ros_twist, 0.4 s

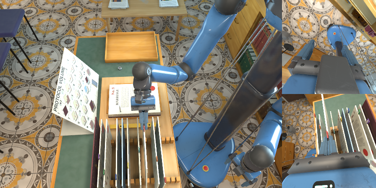R 551 -36 320, 30 64 -71, 90 -43 -2, 5. L 270 282 166, 0 0 -100, 0 -100 0, 94. Base. Camera 743 282 1105, -27 -49 -83, -88 48 1

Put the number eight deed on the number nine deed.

right_twist: {linear: {x: -0.088, y: -0.204, z: 0.065}, angular: {x: 0.64, y: -0.11, z: -0.09}}
right_gripper: {position: 0.000}
left_twist: {linear: {x: 0.000, y: 0.000, z: 0.000}, angular: {x: 0.00, y: 0.00, z: 0.00}}
left_gripper: {position: 0.094}
cmd_vel: {linear: {x: 0.000, y: 0.000}, angular: {z: 0.000}}
